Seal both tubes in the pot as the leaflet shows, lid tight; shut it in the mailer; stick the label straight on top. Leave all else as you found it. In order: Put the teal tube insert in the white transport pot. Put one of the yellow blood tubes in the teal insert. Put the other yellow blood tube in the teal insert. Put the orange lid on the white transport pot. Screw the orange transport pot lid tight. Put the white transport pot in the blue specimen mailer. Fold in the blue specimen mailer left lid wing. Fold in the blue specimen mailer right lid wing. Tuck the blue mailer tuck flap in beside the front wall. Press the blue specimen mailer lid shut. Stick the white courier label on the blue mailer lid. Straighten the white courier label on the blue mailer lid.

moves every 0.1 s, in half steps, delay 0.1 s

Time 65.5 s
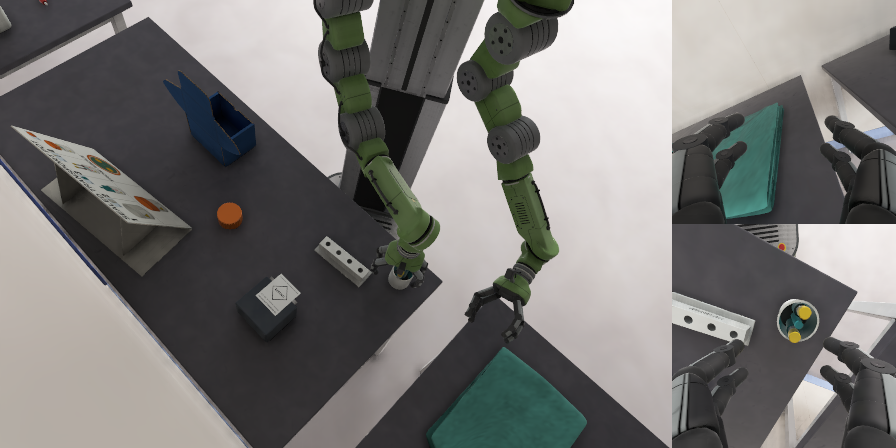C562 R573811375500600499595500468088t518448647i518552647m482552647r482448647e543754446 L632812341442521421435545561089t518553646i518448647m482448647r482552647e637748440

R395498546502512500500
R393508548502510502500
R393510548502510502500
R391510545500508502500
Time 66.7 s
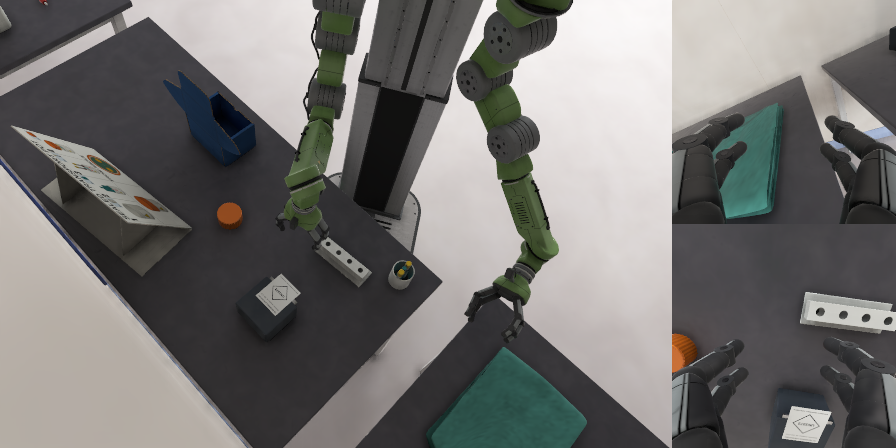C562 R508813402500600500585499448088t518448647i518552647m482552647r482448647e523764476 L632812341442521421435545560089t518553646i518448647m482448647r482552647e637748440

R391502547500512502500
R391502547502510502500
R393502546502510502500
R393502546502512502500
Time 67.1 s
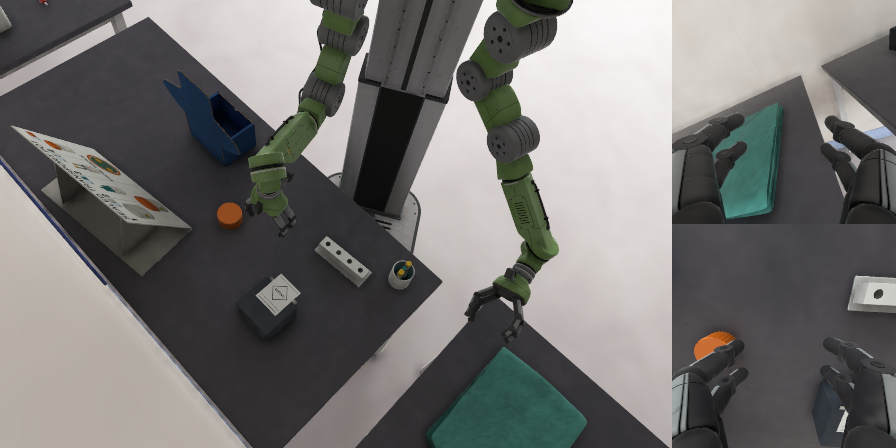C562 R486814411500600500581499442088t518448647i518552647m482552647r482448647e520764479 L632812341442521421435545560089t518553646i518448647m482448647r482552647e637748440

R393502546502512502500
R393500546502512502500
R407502541500510500500
R429502531500508502500
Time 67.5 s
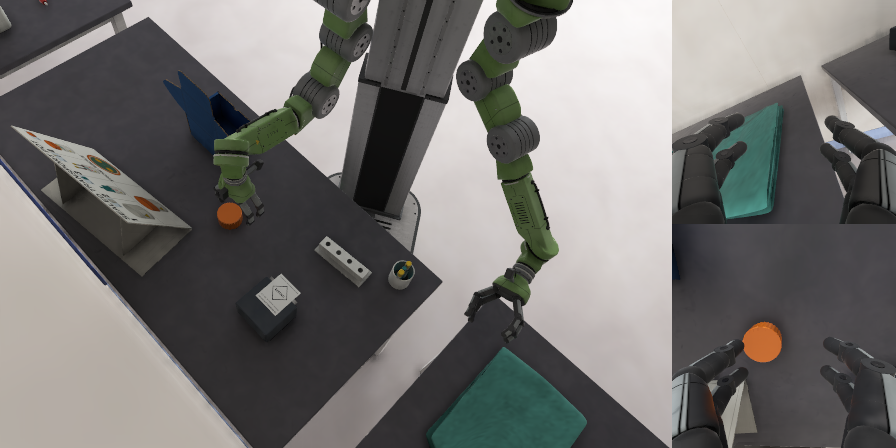C562 R465814420500600500576500435088t518448647i518552647m482552647r482448647e515764478 L632812341442522421435545561089t518553646i518448647m482448647r482552647e637748440

R456500521502504502500
R481498510
R495498505
hold
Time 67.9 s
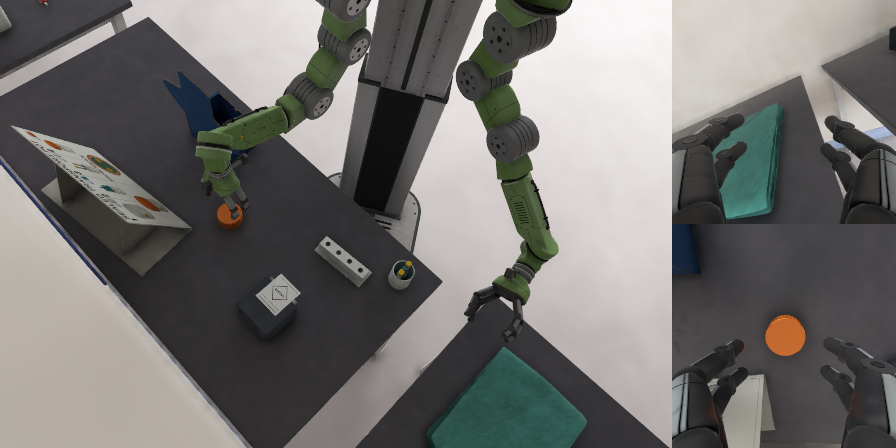C562 R457814423500600500574500433088t518448647i518552647m482552647r482448647e512763476 L632812341442522421435546560089t518553646i518448647m482448647r482552647e637748440

hold
hold
hold
R500500500
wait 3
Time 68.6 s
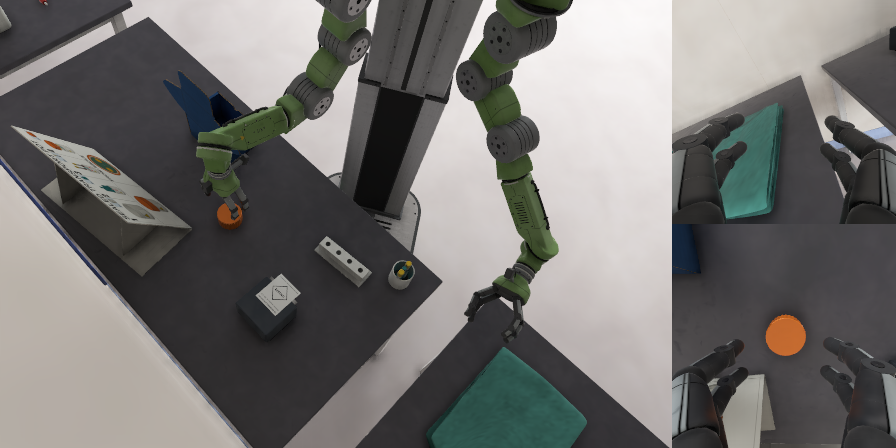C562 R457815423500600500574500433088t518448647i518552647m482552647r482448647e512763476 L632812341442522421435546560089t518553646i518448647m482448647r482552647e637748440

R502516500
R504534501
R504554501
R503564503498502500500
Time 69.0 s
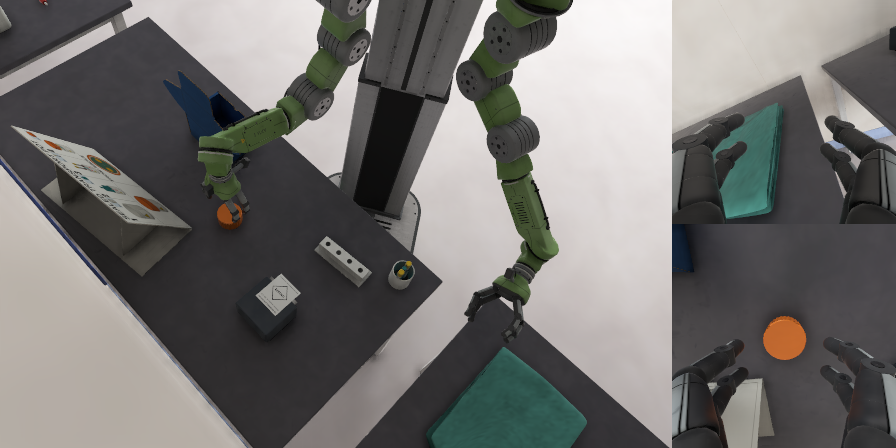C562 R458819423500600500574501433088t518448647i518552647m482552647r482448647e512764476 L632812341442522421435545560089t518553646i518448647m482448647r482552647e637748440

R502560502
R502550502
R502540502
R502532502
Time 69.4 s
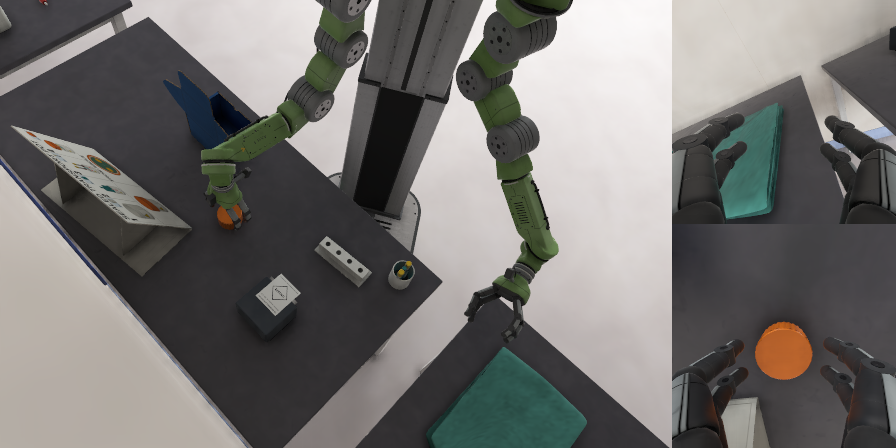C562 R458831423500600500574500432088t518448647i518552647m482552647r482448647e512766477 L632812341442522421435546560089t518553646i518448647m482448647r482552647e637748440

R500518502
hold
R500500502
hold
Rt500505500i500498500m500498500r500503500
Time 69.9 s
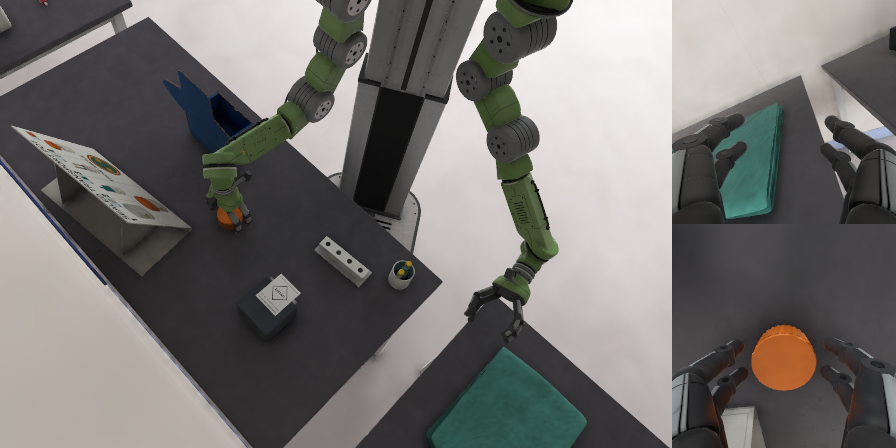C562 R458835423500600500574500433088t518448647i518552647m482552647r482448647e513767477 L632812341442522421435546560089t518553646i518448647m482448647r482552647e637748440

Rt500507500i500496500m500496500r500505500
Ri500496500m500496500r500505500
Rt500502500i500495500m500496500r500505500
Ri500495500m500495500r500505500
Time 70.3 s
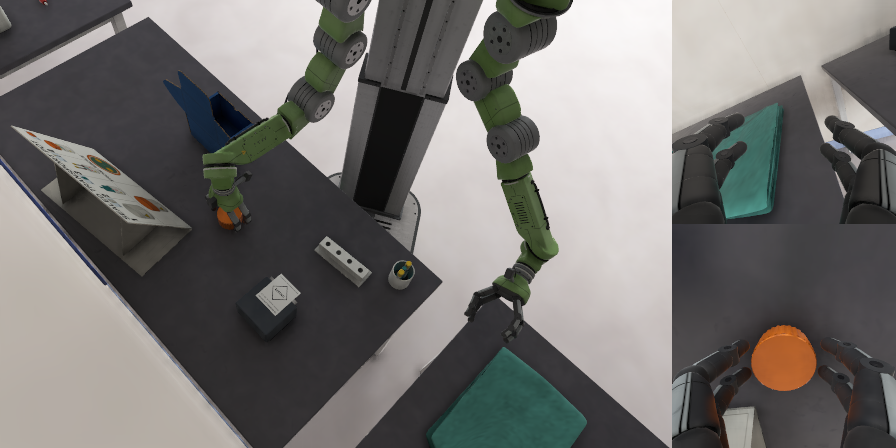C562 R458835423500600500574500433079t518454647i518549647m482549647r482452646e513767477 L632812341442522421435546560089t518553646i518448647m482448647r482552647e637748440

Ri500495500r500505500
Rt500502500i500495500m500495500r500505500
Ri500495500m500495500r500505500
Rt500504500i500495500m500495500r500505500
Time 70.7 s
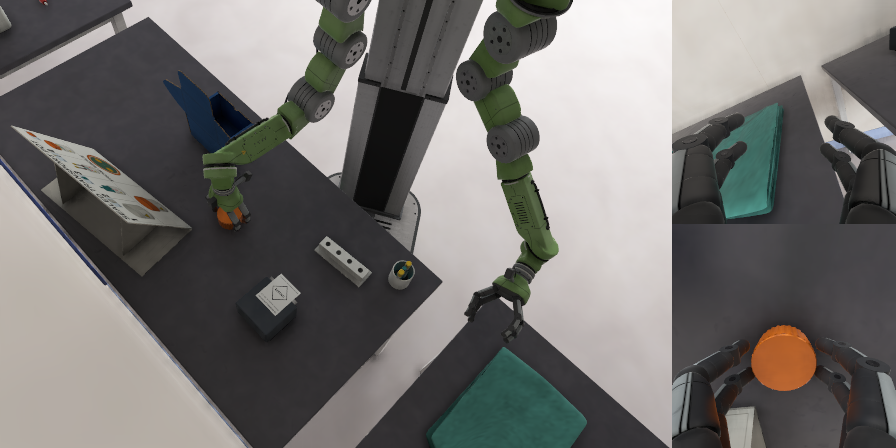C562 R458835423500600500574500433071t518455647i518543647m482543647r482458646e513767477 L632812341442522421435546560089t518553646i518448647m482448647r482552647e637748440

Rt500505500i500495500m500495500r500505500
Rt500505500i500495500m500495500r500505500
Rt500505500i500495500m500495500r500505500
Rt500505500i500495500m500495500r500501500
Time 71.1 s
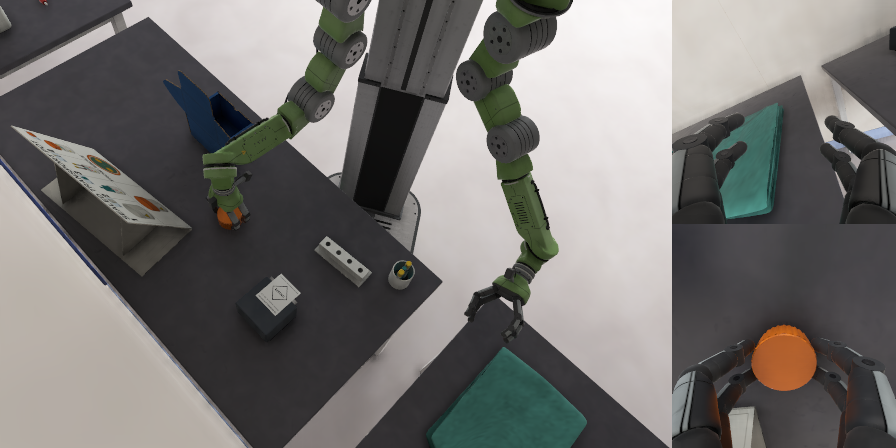C562 R458835423500600500574500433062t518460647i518538647m482538647r482463647e513767477 L632812341442522421435546560089t518553646i518448647m482448647r482552647e637748440

Rt500505500i500500499m500500499r500499500
Rt500506499i500491498m500491498r500510498
Rt500521495i500468491m500469491r500533491
Rt500534488i500451479m500451479r500549479
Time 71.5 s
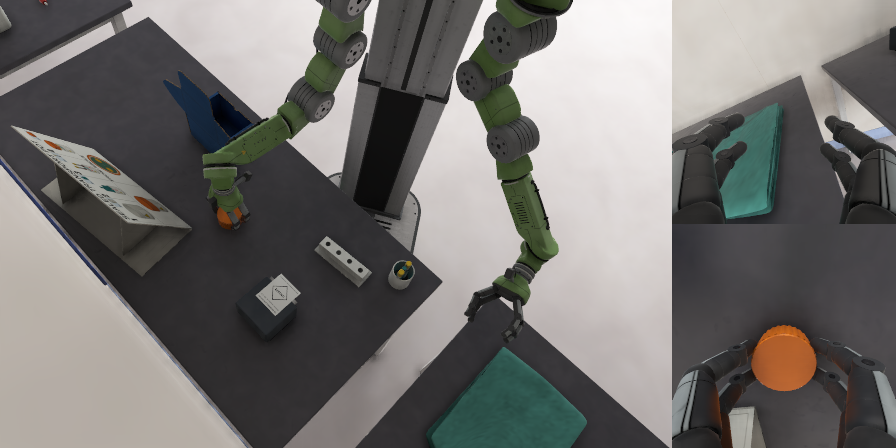C562 R458835423500600500574500433056t518464647i518536646m482536646r482464646e513767477 L632812341442522421435546560089t518553646i518448647m482448647r482552647e637748440

Rt500539485i500447474m500447474r500553474
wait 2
R504484501500488500500t499537485 L489506520506506501500e495508511
R508468500500474500500 L475512539511514505500e489514522
R519464496500450500500 L459522563517522508500e485518529
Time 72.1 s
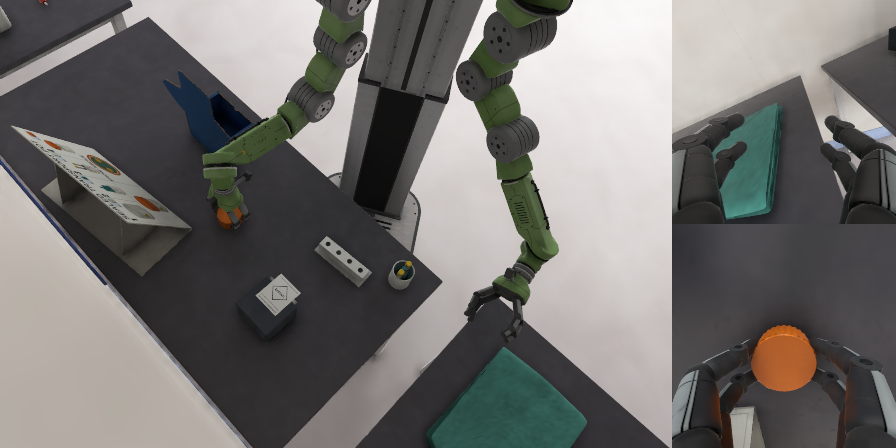C562 R458834423500600500576500435052t519466646i518534646m482534646r482466646e513767477 L631812342441522422435545562089t518553646i518448647m482448647r482552647e637749441

R531470491502426500500e506496501 L447526578522526511500e483524531
R547472484502412500500 L444530586524530512500e482528533
R556474480502410500500 L442532585524530514500
R567476474502410498500 L442532585523532515500
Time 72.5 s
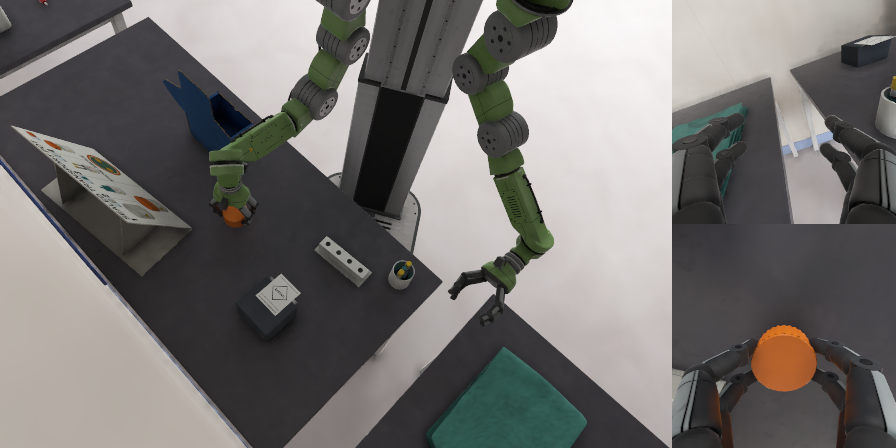C562 R464827421499600500597501476052t519466646i518535646m482534646r482466646e515766478 L621818357427528437445530578090t518553646i518448647m482448647r482552647e633753448

R574478472502410498500 L441532587523532517500e498514502
R581480469500410498500 L442532585521532517500e498518502
R585480468501412496500 L442532583520530519500e498522498
R587480468501412496500 L454524568517526516500e501518494
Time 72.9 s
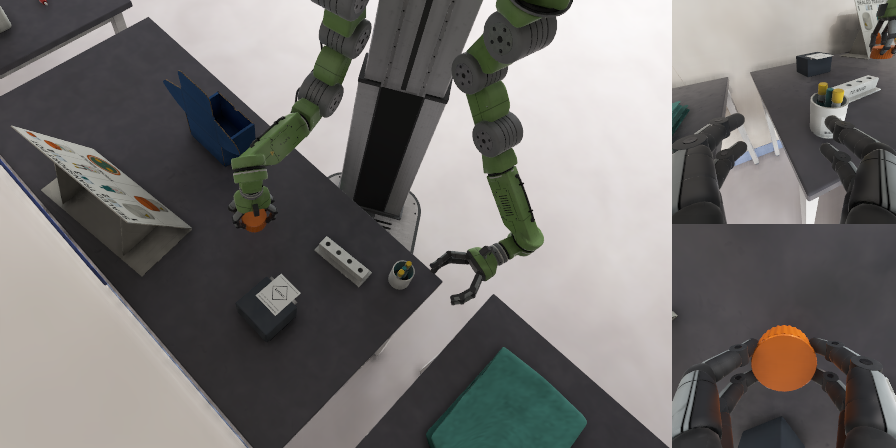C562 R479823415499600501592501539052t519466646i518535646m482534646r482466646e519765480 L608825375413528459461511591089t518553646i518448647m482448647r482552647e632756450

R587482468501410496500 L467518548511518513500
R587482468501410496500 L482508527505510505500
R587480468501410496500 L493502511502504502500
R586480472500412498500
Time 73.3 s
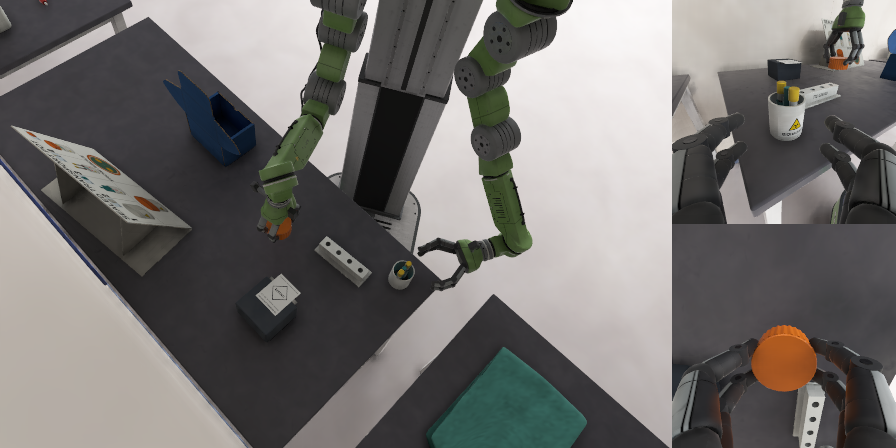C562 R497819408499600502550498586052t519466646i518535646m482534646r482466646e521763479 L601829386406523473472500596089t518553646i518448647m482448647r482552647e632759449

R584480472498412498500
R584480474499412496500
R584480474501410496500
R583482476500410498500
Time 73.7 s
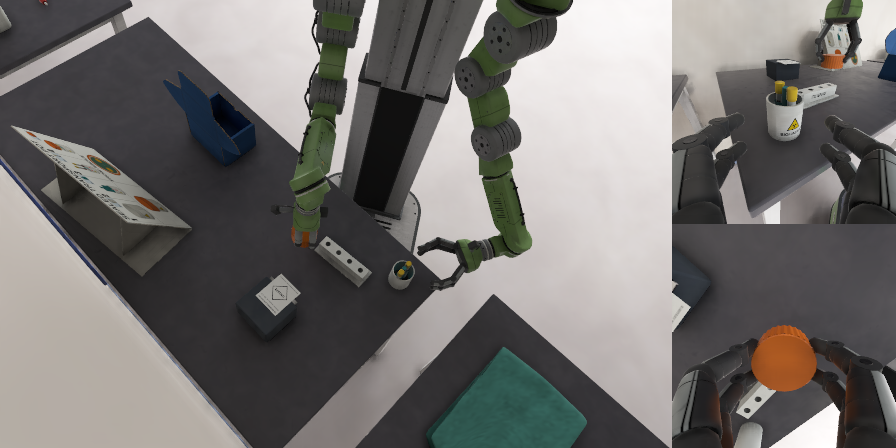C562 R515815402499600502489498599052t519466646i518535646m482534646r482466646e523761477 L601829386406522474473500596089t518553646i518448647m482448647r482552647e632759448

R581482475500410498500
R579480477501412496500
R579480479501412496500
R579482479498410498500
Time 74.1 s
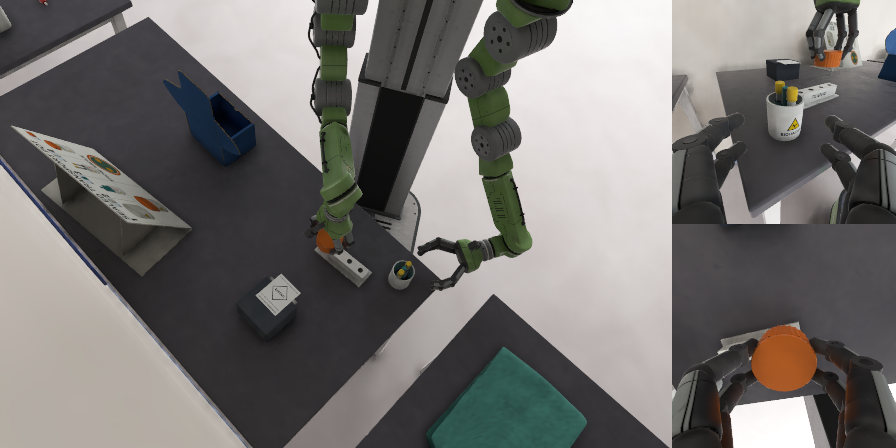C562 R530812397498600503437497578052t519466646i518535646m482534646r482466646e526757471 L601829386406523474473500596089t518553646i518448647m482448647r482552647e632759448

R579484477498410498500
R579484475499412496500
R578484472499412496500
R578486472499410496500
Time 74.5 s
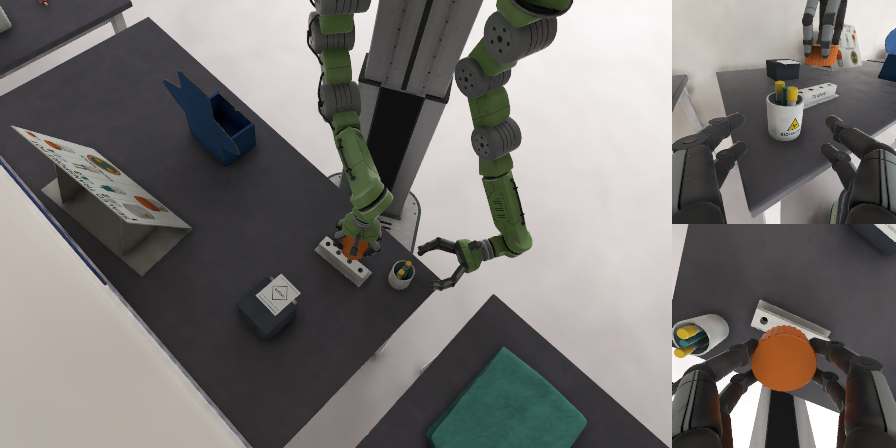C562 R549808391498600502401498517052t519466646i518535646m482534646r482466646e531754464 L601829386406523474473500596089t518553646i518448647m482448647r482552647e632759448

R576488472498414498500
R564490478498426498500
R547492482497444495500
R525494491499468496500
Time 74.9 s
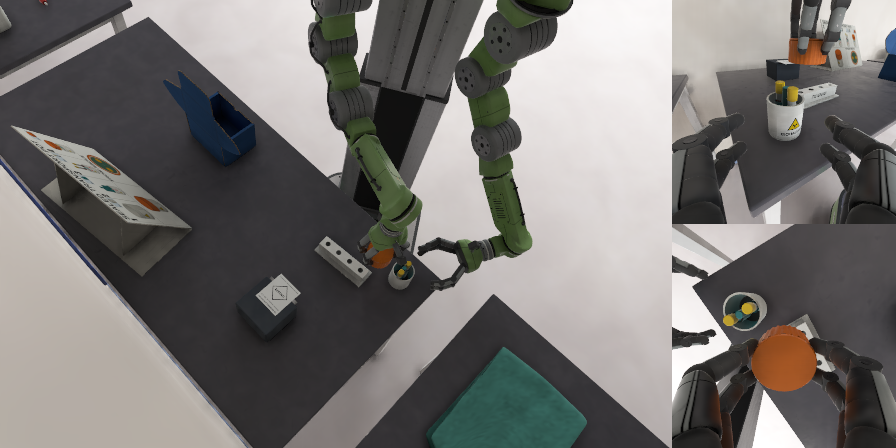C562 R564806385499600501409499458052t519466646i518535646m482534646r482466646e537749457 L601829386406523474473500596089t518553646i518448647m482448647r482552647e632759448

hold
hold
R498498502498502500500
hold
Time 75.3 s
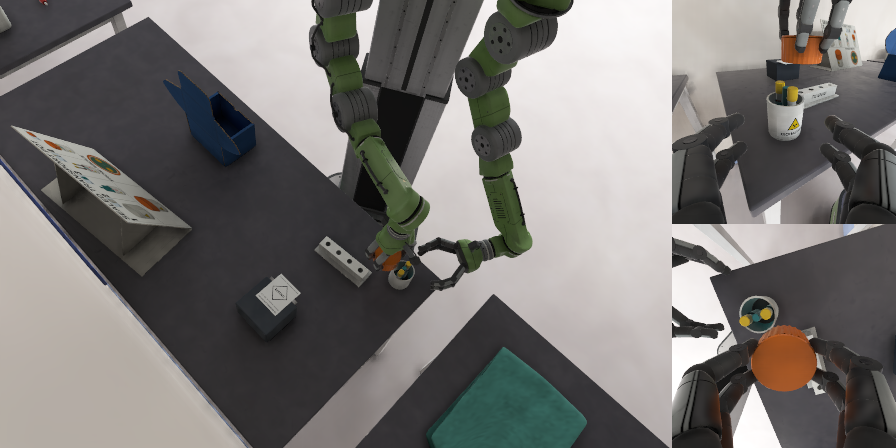C562 R568806384500600500416500446052t519466646i518535646m482534646r482466646e539748455 L601829386406522474473500596089t518553646i518448647m482448647r482552647e632759449

Ri501447474m501448474r501552473
Ri501447474m501448474r501552473
Ri501447474m501448474r501552473
R497498503i501447474m501448474r501552474 L497498503
R497498505i501447474m501448474r501552474 L495498503
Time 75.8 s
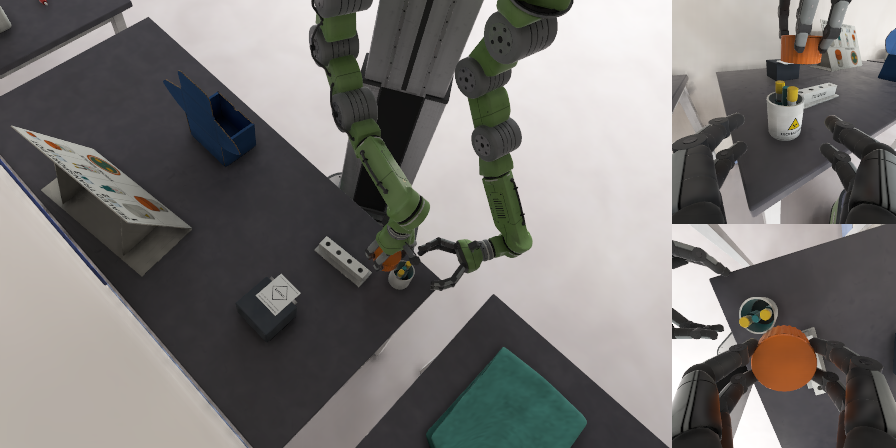C562 R568806383500600500416500446052t519466646i518535646m482534646r482466646e539748455 L601829386406522474473500596089t518553646i518448647m482448647r482552647e632759448

Ri501447474m501448474r501552474
Ri501447474m501448474r501552474
Ri501447474m501448474r501552474
Ri501447474m501448474r501552474
Ri501447474m501448475r501552474 L492504500
Ri501447474m501448475r501552474 L478510497
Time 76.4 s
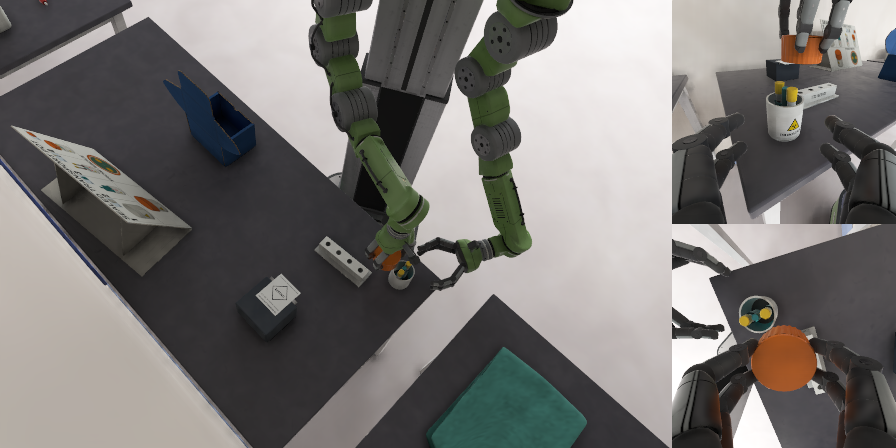C562 R568805384500600500416500446052t519466646i518535646m482534646r482466646e538748455 L600829386406522474473500596089t518553646i518448647m482448647r482552647e632759449

Ri502447474m502448474r502552474 L464516494
Ri502447474m502448474r502552474 L455520490
Ri502447474m502448475r502552474 L453518489
Ri502447474m502448475r502552474 L455514490
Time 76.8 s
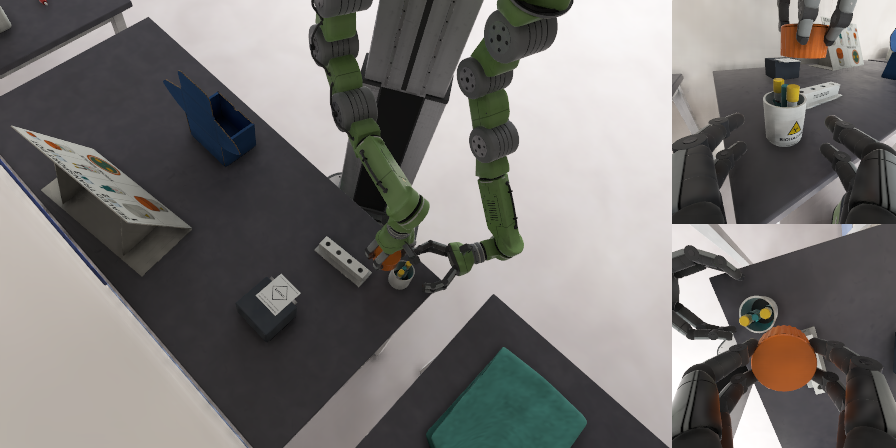C562 R568805384500600500416500446052t519466646i518535646m482534646r482466646e538748455 L594832384406522474473500596089t518553646i518448647m482448647r482552647e630761447

Ri502447474m502448475r502552474 L461510491
Ri502447474m502448474r502552474 L465508492
Ri502447474m502448475r502552474 L475504494
Ri502447474m502448475r502552474
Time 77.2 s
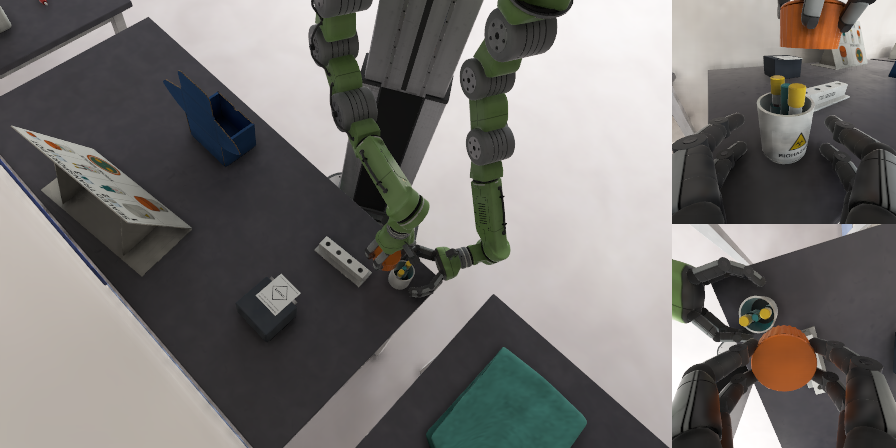C562 R568805384500600500416500446052t519466646i518535646m482534646r482466646e538748455 L586835382406522474473500596089t518553646i518448647m482448647r482552647e628762446

Ri502447474m502448475r502552474
Ri502447474m502448475r502552474
Ri502447474m502448475r502552474
Ri502447474m502448475r502552474 Lt500492500i500504500m500504500r500496500
Ri502447474m502448475r502552474
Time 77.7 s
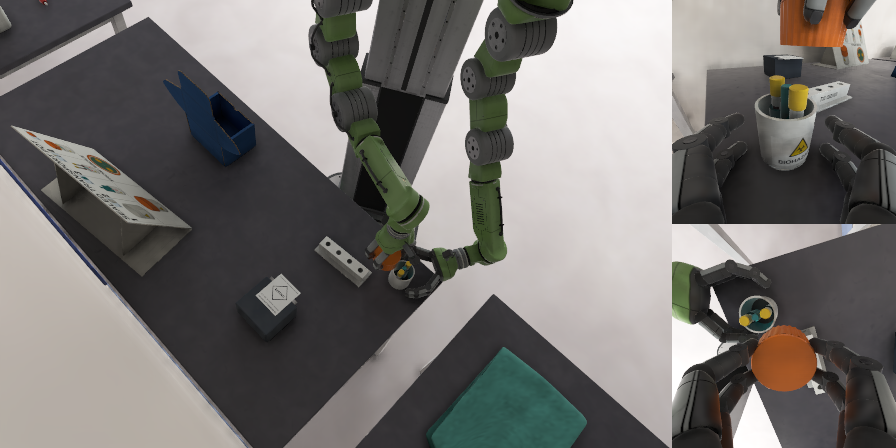C562 R568805384500600500416500446052t519466646i518535646m482534646r482466646e538748455 L585835381406522474473500596089t518553646i518448647m482448647r482552647e628762446

Ri502447474m502448475r502552474 Li500504500m500504500r500496500
Ri502447474m502448475r502552474 Lt500499500i500504500m500504500r500496500
Ri502447474m502448475r502552474 Li500504500m500504500r500496500
Ri502447474m502448475r502552474 Li500504500m500504500r500496500
Ri502447474m502448475r502552474 Lt500498500i500505500m500505500r500495500
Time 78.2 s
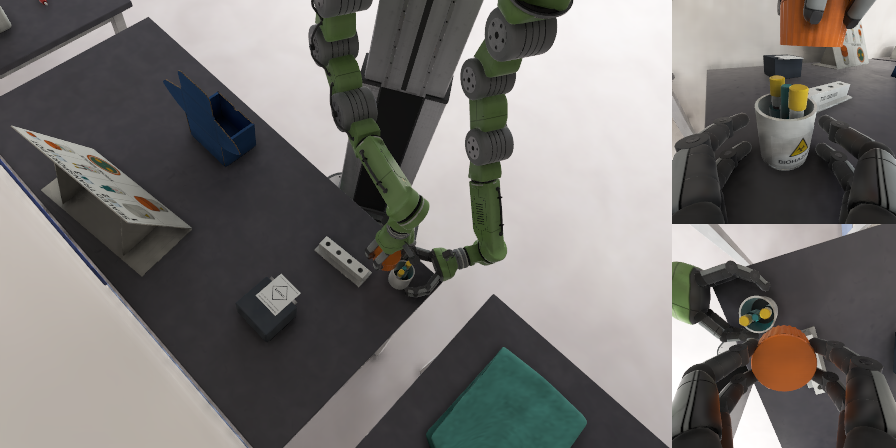C562 R568805384500600500416500446052t519466646i518535646m482534646r482466646e538748455 L585835381406522474473500596077t518546647i518453647m482453647r482547647e628762446

Ri502447474m502448475r502552474 Lt500497500i500505500m500505500r500495500
Ri502447474m502448475r502552474 Lt500496500i500505500m500505500r500495500
Ri502447474m502448475r502552474 Lt500495500i500505500m500505500r500495500
Ri502447474m502448475r502552474 Lt500495500i500505500m500505500r500495500
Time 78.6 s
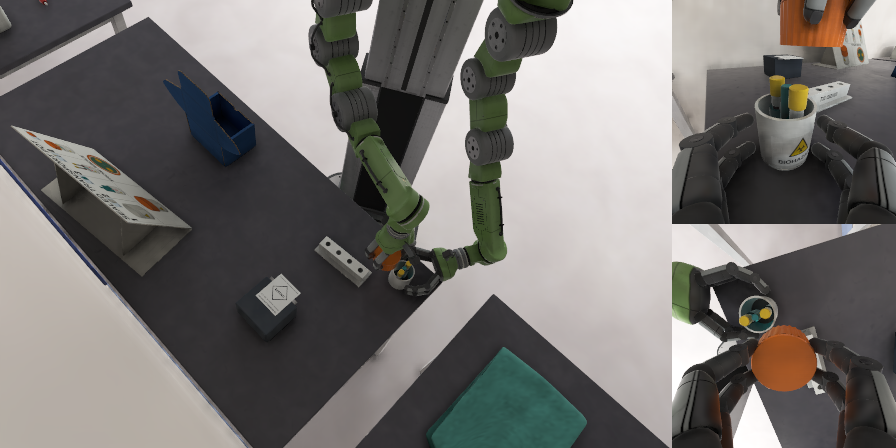C562 R568805384500600500416500446052t519466646i518535646m482534646r482466646e538748455 L585835381406522474473500596068t518543647i518459647m482459647r482541647e628762446

Ri502447474m502448475r502552474 Lt500495500i500505500m500505500r500495500
Ri502447474m502448475r502552474 Lt500495500i500505500m500505500r500495500
Ri502447474m502448475r502552474 Lt500495500i500501500m500505500r500500499
Ri502447474m502448475r502552474 Lt500493499i500510498m500510498r500490498
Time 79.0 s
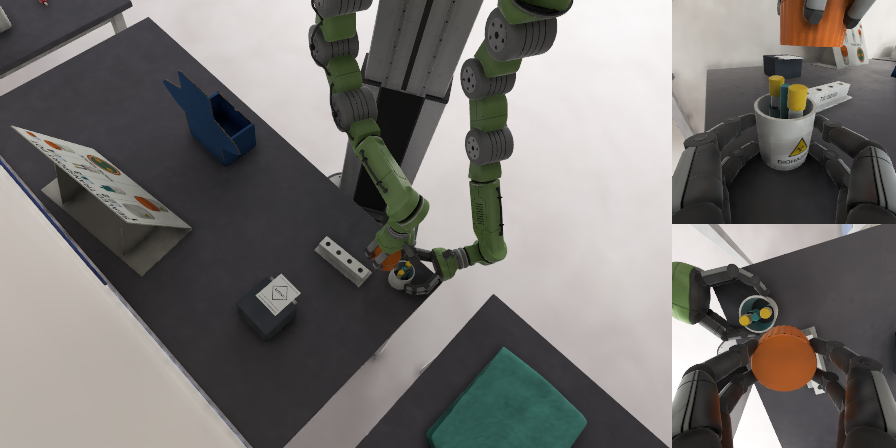C562 R568805384500600500416500446052t519466646i518535646m482534646r482466646e538748455 L585835382406522474473500596058t518537647i518463647m482464647r482537647e628762446

Ri502447474m502448475r502552474 Lt500478495i500532491m500531491r500468491
Ri502447474m502448475r502552474 Lt500465487i500550478m500548478r500451479
Ri502447474m502448475r502552474 Lt500461484i500554473m500553473r500447474
Ri502447474m502448475r502552474 Li500553473
Ri502447474m502448475r502552474
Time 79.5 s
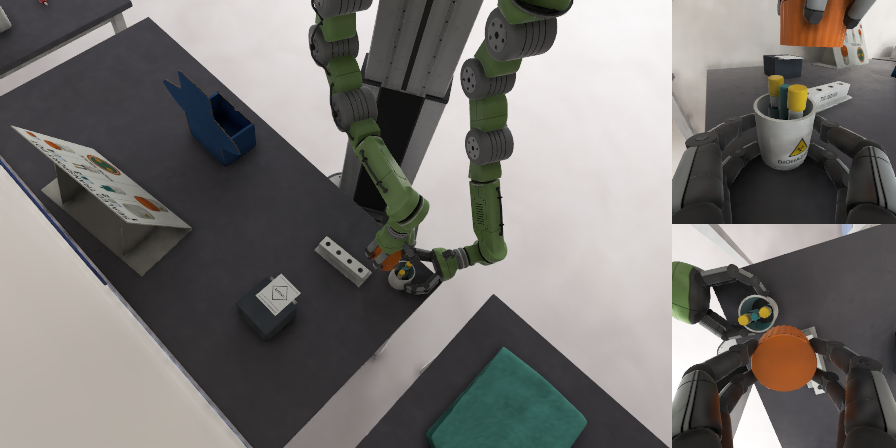C562 R568805384500600500416500446052t519466646i518535646m482534646r482466646e538748455 L585835381406523474473500596054t518535646i518465646m482467646r482534646e628762446

Ri502447474m502448475r502552474
Ri503447474m503448475r502552474 Lt500463485
Ri503447474m503448475r503552474
R508502500i503447474m503448475r503552474
R530508496i503447474m503448475r503552474
R551514491i503447474m503448475r503552474
R566518488i503447474m503448475r503552474
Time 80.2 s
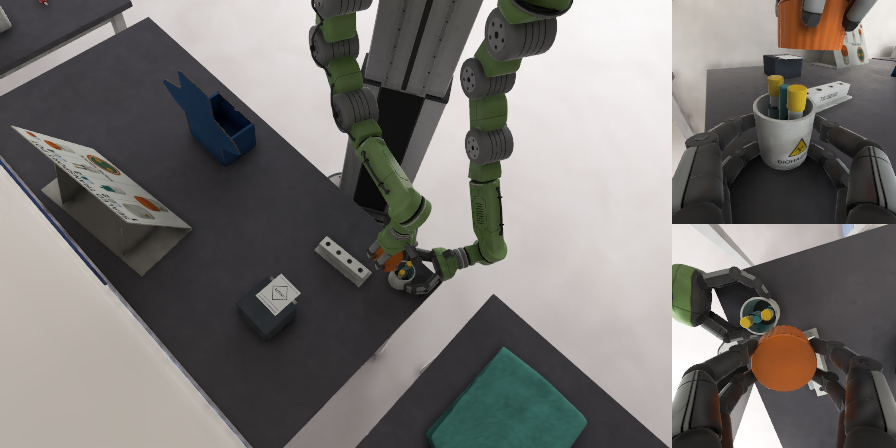C562 R570806383500600500416500446052t519466646i518535646m482534646r482466646e540748454 L585835382406523474473500596054t519535646i518465646m482466646r482534646e628762446

R562528489i503447474m503448475r503552474
R540540495498498498500i503447474m503448475r503552474
R519542498i503447474m503448475r503552474
R504534501i503447474m503448475r503552474
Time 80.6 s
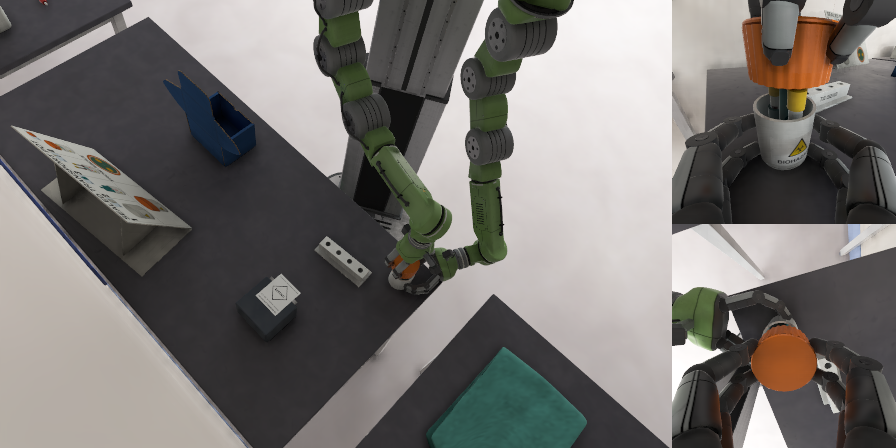C562 R582813381500600500416500446052t519466646i518535646m482534646r482466646e546748449 L585835381406523474473500596054t519535646i518465646m482467646r482534646e628762446

R498526502i503447474m503448475r503552474
R497522503i503447474m503448475r503552474
R500516502i503447474m503448475r503552474
Ri503447474m503448475r503552474
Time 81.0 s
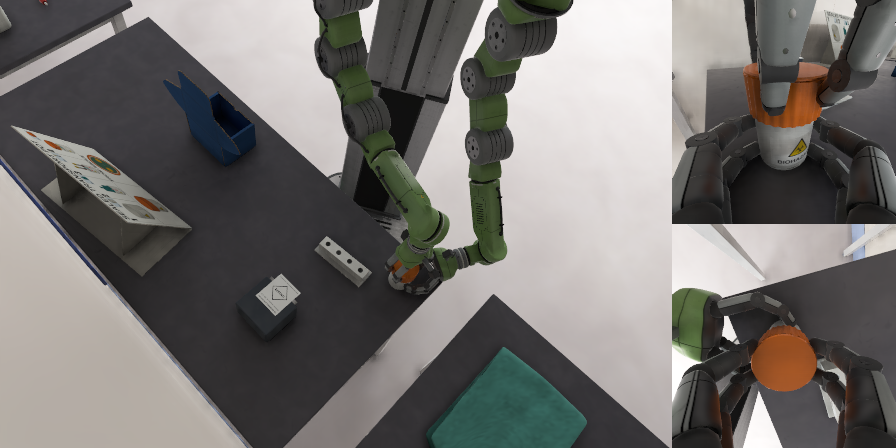C562 R582819381500600500416500445052t519466646i518535646m482534646r482466646e546750449 L585835382406523474473500596054t519535646i518465646m482466646r482534646e628762446

R499504504500500500500i503447474m503448475r503552474
Ri503447474m503448475r503552474
Ri503447474m503448475r503552474
R499504504500524500500i503447474m503448475r503552474
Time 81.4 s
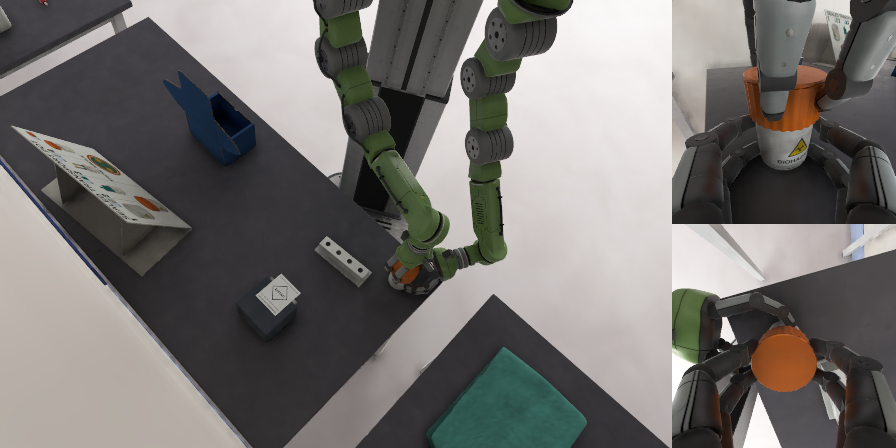C562 R583819381500600500416500445052t519466646i518535646m482534646r482466646e546750449 L585835381406523474473500596054t519535646i518465646m482466646r482534646e628762446

R499504504500566498500i503447474m503448475r503552474
R497504503500600498500i503447474m503448475r503552474
R497504503500612498500i503447474m503448475r503552474
R499504504500614500500i503447474m503448475r503552474
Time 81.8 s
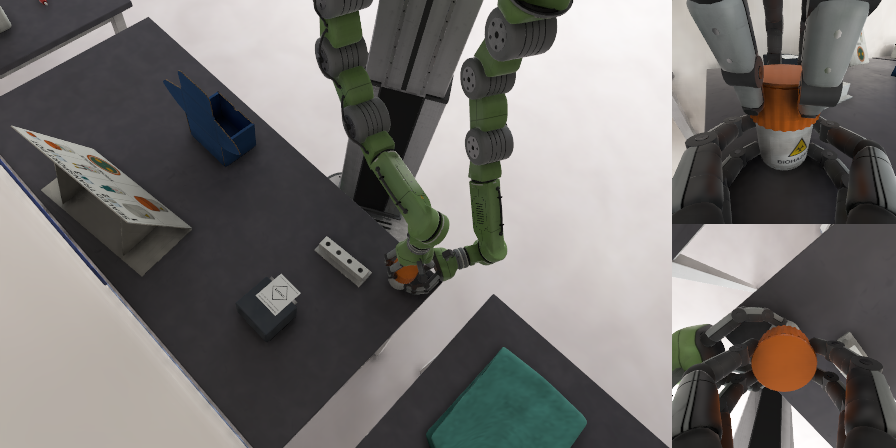C562 R582820381500600500400500492052t519466646i518535646m482534646r482466646e546751449 L585835381406523474473500596054t519535646i518465646m482466646r482534646e628762446

R499502504500614500500i503447474m503448475r503552474
R499502504500614498500i503447474m503448475r503552474
R497502503500614498500i503447474m503448475r503552473
R497502503500614498500i503447474m503448475r503552473
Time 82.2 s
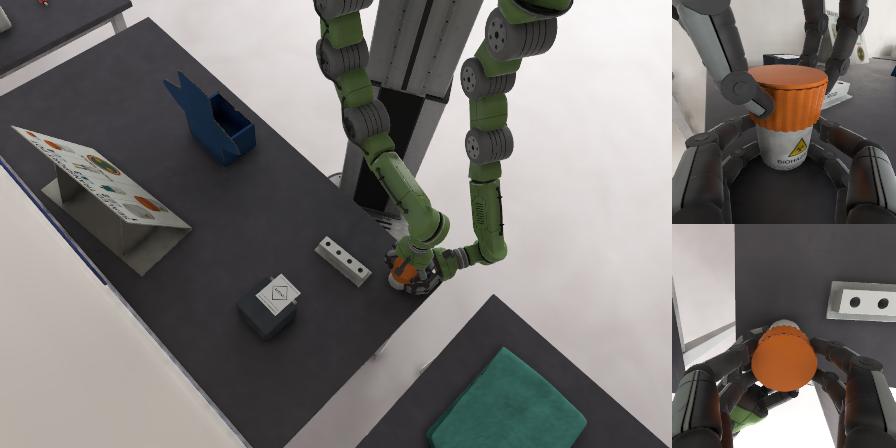C562 R583820381500600500425500566052t519466646i518535646m482534646r482466646e546752449 L585835382406523474473500596054t519535646i518465646m482466646r482534646e628762446

R497502503500614500500i503447474m503448475r503552473
R497502503500614500500i503447475m503448475r503552474
R499502504500614498500i503447475m503448475r503552474
R497502503500614498500i503447474m503448475r503552473
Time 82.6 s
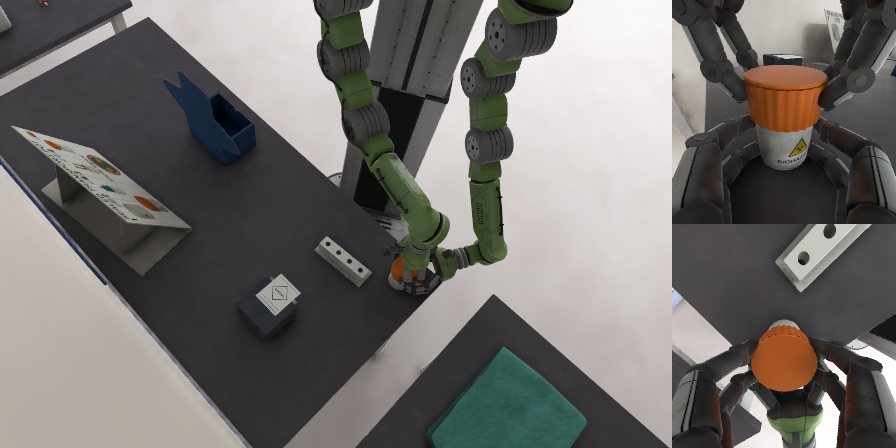C562 R583820381500600499495501600052t519466646i518535646m482534646r482466646e546754449 L585835382406523474473500596054t519535646i518465646m482466646r482534646e628762446

R497502503500614498500i503447474m503448475r503552473
R497502503502614500500i503447474m503448474r503552473
R499502504502614500500i503447474m503448474r503552473
R499500504500614498500i503447474m504448475r503552474
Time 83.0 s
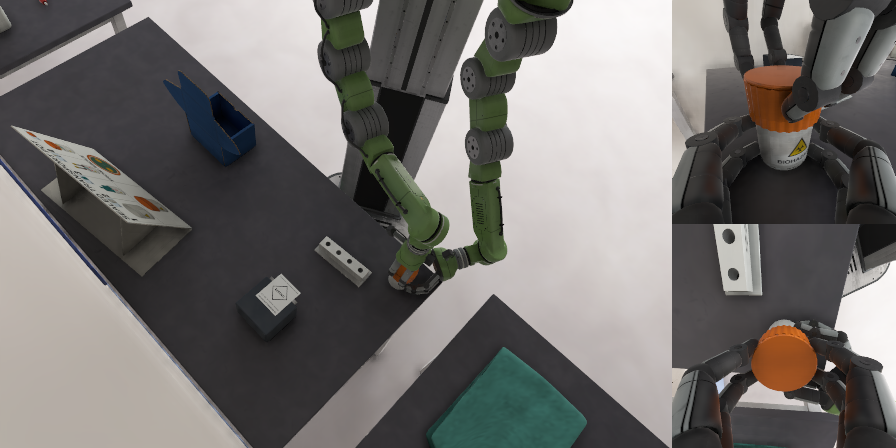C562 R582820381500600500569500572052t519466646i518535646m482534646r482466646e546755449 L585835382406523474473500596054t519535646i518465646m482466646r482534646e628762446

R499500504500612498500i504447474m504448475r503552474
R499500504500612498500i504447474m504448475r504552474
R499500504500612498500i504447474m504448475r504552474
R499500504500612498500i504447474m504448475r504552474
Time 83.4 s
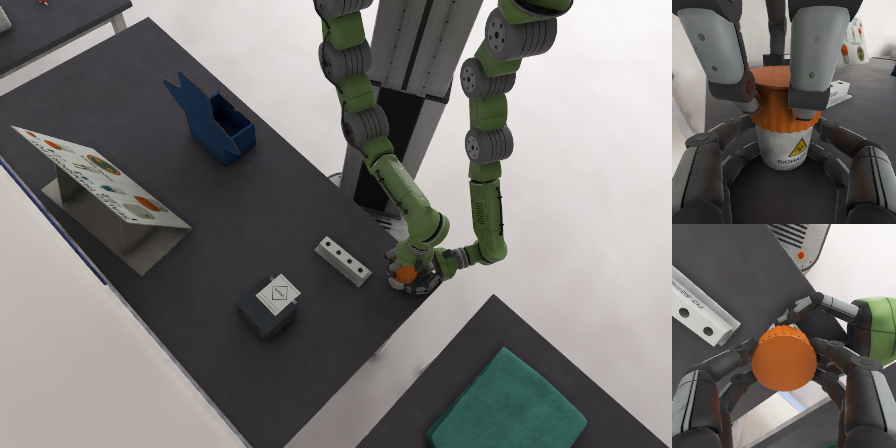C562 R582820381500600500599500511052t519466646i518535646m482534646r482466646e546756449 L585835382406523474473500596054t519535646i518465646m482466646r482534646e628762446

R499500504500614498500i504447474m504448475r504552474
R499500504500614498500i504447474m504448475r504552474
R500500502500612498500i504447474m504448475r504552474
R498500502500612498500i504447474m504448475r504552474
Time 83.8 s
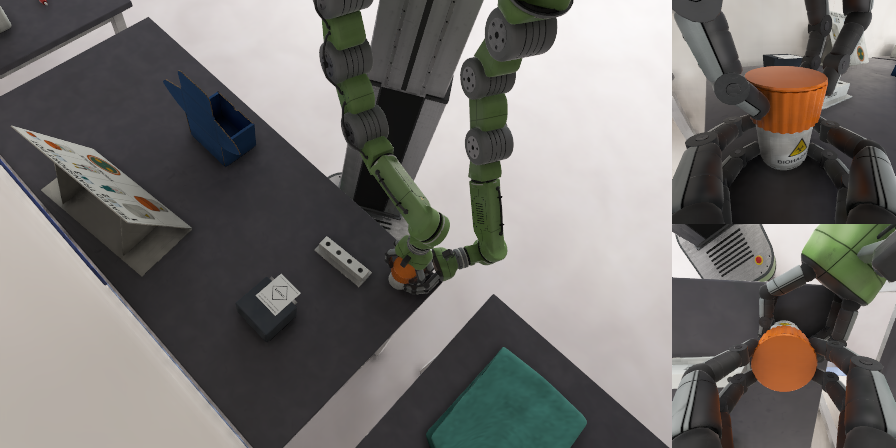C562 R583820381500600500570500428052t519466646i518535646m482534646r482466646e546757449 L585835382406523474473501596054t519535646i518465646m482466646r482534646e628762446

R497500503500612498500i504447474m504448475r504552474
R499500504500590498500i504447474m504448475r504552474
R500500502500548500500i504447474m504448475r504552474
Ri504447474m504448475r504552474
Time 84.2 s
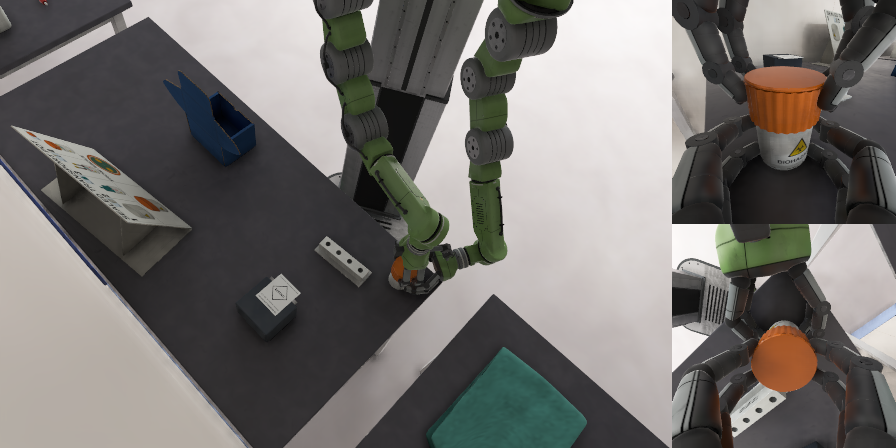C562 R583820381500600500508500400052t519466646i518535646m482534646r482466646e546758449 L585835382406523474473500596054t519535646i518465646m482466646r482534646e628762446

Ri504447474m504448475r504552474
Ri504447474m504448475r504552474
Rt499520495i502470492m502471492r502529491 Lr501449476
Rt500499500i500499500m500499500r500501500
Ri500501500m500501500r500499500
Rt500499500i500501500m500501500r500499500
Rt500499500i500501500m500501500r500499500
Rt500498500i500501500m500501500r500498500
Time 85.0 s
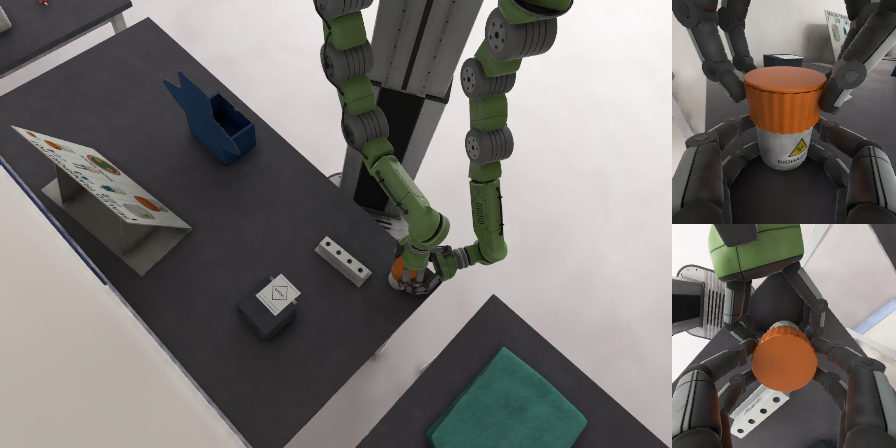C562 R583820381500600500507500400058t519463646i518538646m482537646r482463646e546758449 L585835382406523474473500596054t519535646i518465646m482466646r482534646e628762446

Rt500492500i500507500m500507500r500492500
Ri500508500m500508500
Rt499495500i500506500m500506500
Ri500501500m500502500r500498500
hold
